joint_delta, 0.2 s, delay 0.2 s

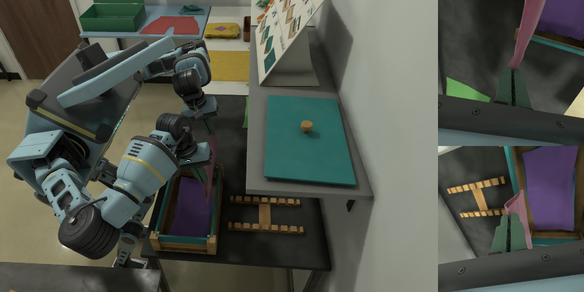R joints 138 48 -80 114 91 -97 -27, 511 -209 216, 30 1 -95, -95 -5 -30, 2. L joints 137 14 -80 100 -93 101 -2, 500 7 216, 31 2 -95, -95 -5 -31, 2. Torso joints 309. Base. Camera 657 -771 910, -12 71 -70, 99 14 -3

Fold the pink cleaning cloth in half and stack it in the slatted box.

R505578490486507506409499 L512402484393500486491499 B500500500
